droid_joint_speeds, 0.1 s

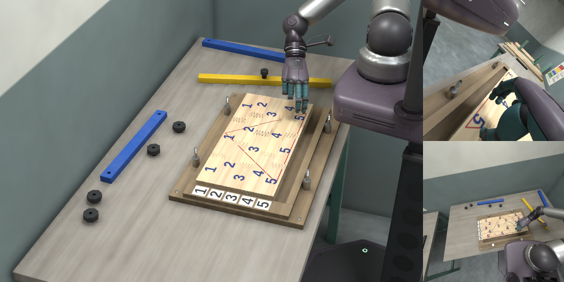R joints 72 71 59 122 -27 56 -110, 285 15 83, -9 20 -98, -44 87 22, 52, tips 15 13 125, 24 80 125, 6 80 125, -10 40 66, -22 39 59. Torso joints 785. Base. Camera -317 1562 1148, 41 -70 -59, -87 -49 -2

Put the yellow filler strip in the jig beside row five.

[0.48, 0.16, -0.08, -0.35, 0.23, 0.30, -0.20, 0.46, 0.000, 0.000, 0.000, 0.000, 0.000, 0.000, 0.000, 0.000, 0.000, 0.000, 0.000, 0.000, 0.000, 0.000, 0.000, 0.000, 0.000, 0.000, 0.00]
